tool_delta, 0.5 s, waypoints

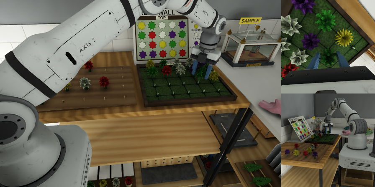R 282 424 686, 0 100 0, 79 0 -62, 52. Base. Camera 499, 1 62 78, 100 -2 0

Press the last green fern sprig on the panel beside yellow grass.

R500501526500500500488 B500500500
